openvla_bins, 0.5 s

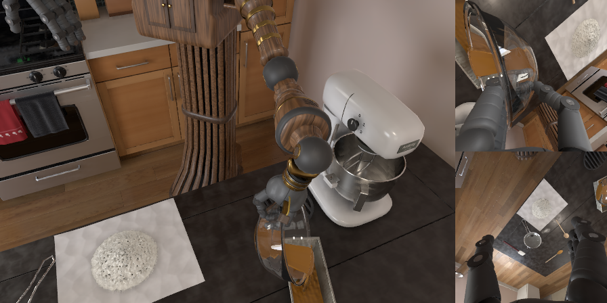R -372 -242 666, 0 71 70, 93 26 -27, 126, tips 0 -75 145, 23 74 147, 0 74 147, -23 74 147. L 102 160 826, -30 65 70, -91 -42 1, 0, tips 0 11 143, 23 -8 147, 0 -6 146, -23 -7 146. Camera 961, 0 -72 -70

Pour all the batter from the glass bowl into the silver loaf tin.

128 128 128 128 128 128 255 128 128 128 128 128 128 128 128 128 128 128 128 143 125 119 127 91 139 0 128 128 129 128 130 128 128 129 128 128 129 127
